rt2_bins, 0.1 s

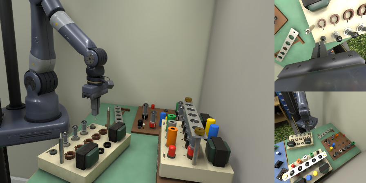R 248 -224 920, 1 0 -100, -78 -63 -1, 5. Base. Camera 33 -991 1255, 44 85 -29, 89 -44 7

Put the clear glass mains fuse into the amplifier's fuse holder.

0 127 127 126 128 128 128 244 128 128 128
